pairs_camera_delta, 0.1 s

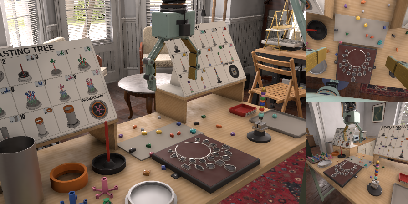R 69 -59 1096, 2 94 34, 76 -23 60, 176. Base. Camera 559, -2 -94 -34

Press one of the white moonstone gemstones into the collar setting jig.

position x=+0 y=+17 z=+6 rotation rx=+0.1 ry=+0.0 rz=+0.0 | base forward=+0 left=+0 turn_left=+0.0
